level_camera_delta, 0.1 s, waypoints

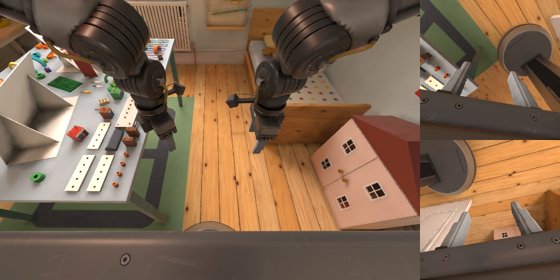R 136 391 277, 0 100 0, 0 0 100, 70. L -133 391 277, 0 100 0, 59 0 -80, 66. Base. Head 0 55. Camera 622, 0 82 57, 100 0 0

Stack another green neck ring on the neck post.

R502499499500501501500 L500499500500500499500 B666477340 E496499
